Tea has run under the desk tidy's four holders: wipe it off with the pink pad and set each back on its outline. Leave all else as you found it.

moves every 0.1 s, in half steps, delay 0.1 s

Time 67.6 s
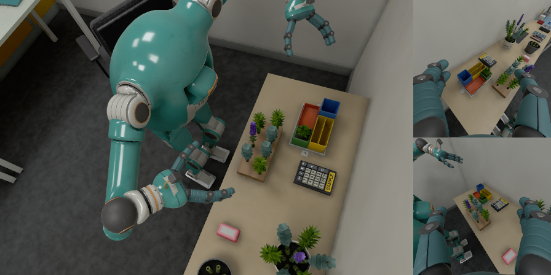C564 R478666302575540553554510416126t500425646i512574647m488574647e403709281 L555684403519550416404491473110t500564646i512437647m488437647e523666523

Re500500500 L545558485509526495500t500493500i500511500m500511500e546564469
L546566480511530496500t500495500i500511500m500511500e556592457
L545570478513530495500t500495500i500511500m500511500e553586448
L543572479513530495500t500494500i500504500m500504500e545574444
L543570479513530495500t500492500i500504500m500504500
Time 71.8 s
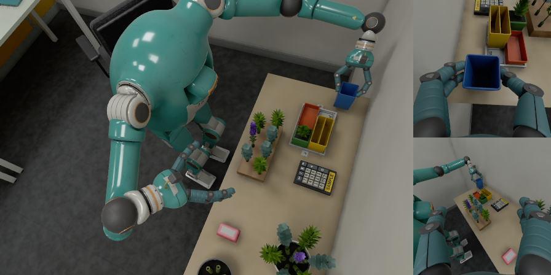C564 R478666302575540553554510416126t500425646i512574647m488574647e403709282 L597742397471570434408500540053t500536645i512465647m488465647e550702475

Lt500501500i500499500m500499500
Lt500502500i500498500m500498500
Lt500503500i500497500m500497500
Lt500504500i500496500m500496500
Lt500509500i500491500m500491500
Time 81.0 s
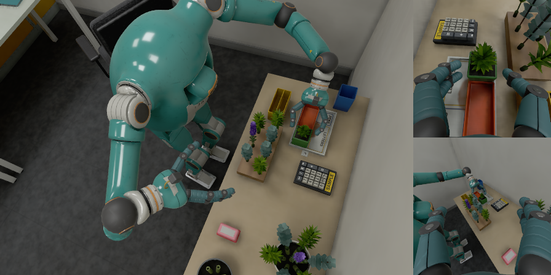C564 R478666302575540553554510416126t500425646i512574647m488574647e403709281 L553747364471570435408500540072t500545646i512456647m488456647e546714472

L489524478i500505500m500505500
L495514487t500495500i500505500m500505500
L499506496t500495500i500505500m500505500
Lt500495500i500505500m500505500
Lt500495500i500505500m500505500
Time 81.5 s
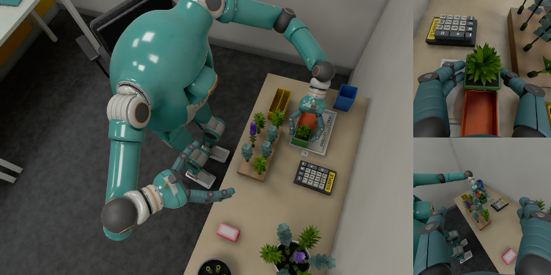C564 R478666302575540553554510416126t500425646i512574647m488574647e403709281 L552751361471571435408500540057t500538646i512463647m488463647e545716470

Lt500499500i500505500m500505500
Lt500496499i500503499m500503499
L500496500t500489498i500507499m500507499
L497480499t500482496i500511498m500511498
L495460498t500482496i500512498m500512498
L493444505t500482496i500514497m500514497
L500440517
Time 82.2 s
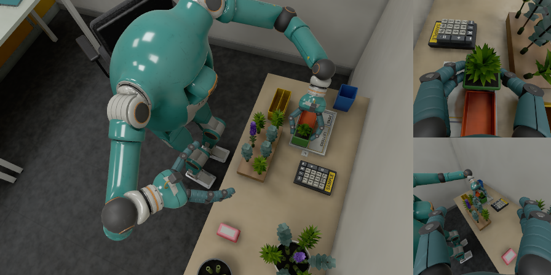C564 R478666302575540553554510416126t500425646i512574647m488574647e403709282 L551745361471571435408500540053t500536645i512465647m488465647e546712471

L520452541
L540474566
L550488584
L549494593500502500500
L536496598
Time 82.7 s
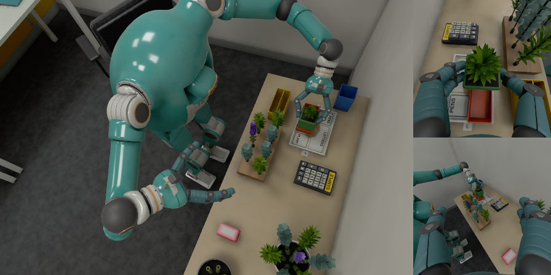C564 R478666302575540553554510416126t500425646i512574647m488574647e403709282 L559737377472571435408500540053t500536645i512466646m488465646e546707484

L522498601
L508496604
L495498605
L486512596
L483528584
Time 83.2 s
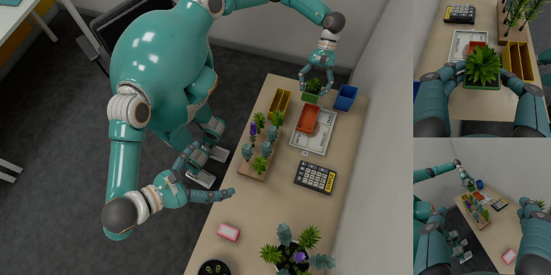C564 R478666302575540553554510416126t500425646i512574647m488574647e403709282 L563736405472571435408500540053t500536645i512466646m488465646e536701506

L486554559e465498543
L493572531e477516519
L498564511
L499546503t500487498i500510499m500510499
L501524502t500496500i500503500m500503500
